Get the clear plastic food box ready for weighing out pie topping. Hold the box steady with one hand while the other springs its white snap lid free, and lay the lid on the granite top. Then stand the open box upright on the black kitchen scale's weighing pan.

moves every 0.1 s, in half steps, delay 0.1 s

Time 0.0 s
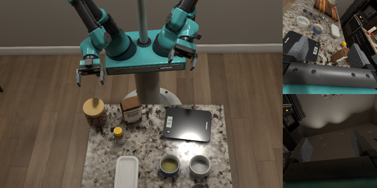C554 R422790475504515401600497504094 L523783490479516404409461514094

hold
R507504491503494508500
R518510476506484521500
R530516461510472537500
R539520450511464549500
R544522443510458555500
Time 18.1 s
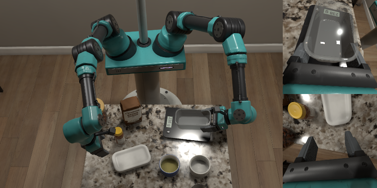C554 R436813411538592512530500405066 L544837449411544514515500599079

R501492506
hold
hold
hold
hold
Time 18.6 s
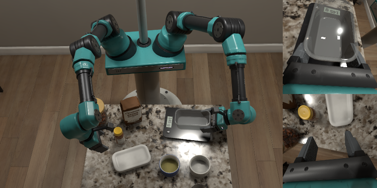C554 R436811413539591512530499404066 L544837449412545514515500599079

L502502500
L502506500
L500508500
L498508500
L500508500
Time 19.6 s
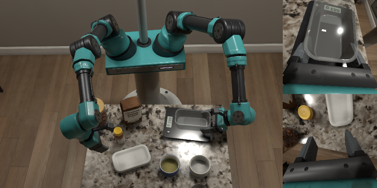C554 R436811413539591512530500404066 L544839449412545514515500599079

hold
hold
hold
L500500500500500500515
hold
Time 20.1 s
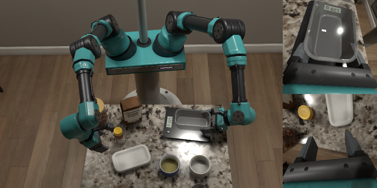C554 R436811413539591512530500404066 L544839449412545513515500599079

hold
hold
hold
L516496498
L536492494
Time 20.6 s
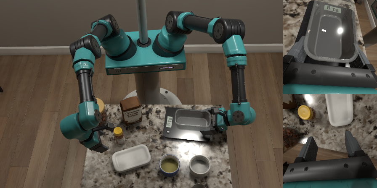C554 R436811413539591512530500404066 L545839449412545514515500599094

L555480492
L567466491
L567448491
L559434490
L546424493
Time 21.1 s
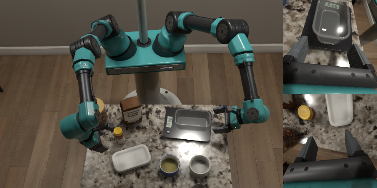C554 R436811413539591512530500404066 L561830447412545513515500599094

L534422494
L522434498
L512448499
L504470500
hold
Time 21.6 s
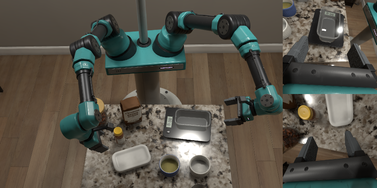C554 R436811413539591512530500404066 L568812446412545513515500599094

hold
hold
hold
hold
hold
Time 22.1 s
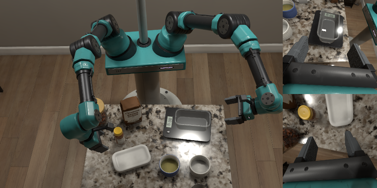C554 R436811413539591512530500404066 L568812446412545514515500599094

hold
hold
hold
hold
hold
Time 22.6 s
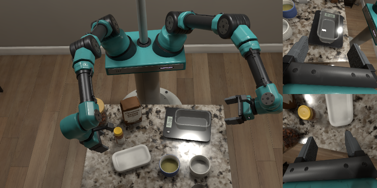C554 R436811413539591512530500404066 L568812446412545514515500599094

done
